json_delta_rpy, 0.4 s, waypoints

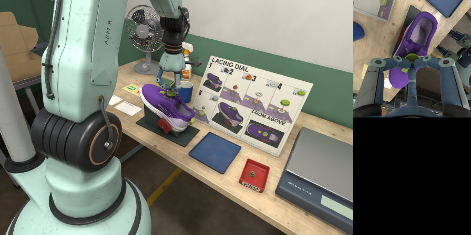R 409 99 194, 0 0 -100, -100 -1 0, 9, tips 0 -12 132, 11 6 131, -10 6 132. Base. Camera -149 -314 572, 67 45 -59, 60 -80 6

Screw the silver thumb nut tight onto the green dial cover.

{"arm": {"position": {"x": 0.8, "y": 0.1, "z": -7.1}, "grip": 0.00, "thumb": {"thumb_x": 0.0, "thumb_y": 11.1, "thumb_z": -8.3}, "index": {"index_x": -17.7, "index_y": -6.2, "index_z": -14.0}, "middle": {"middle_x": 15.3, "middle_y": -11.8, "middle_z": -14.2}}, "base": {"forward": -0.1, "left": 0.0, "turn_left": 0.0}}
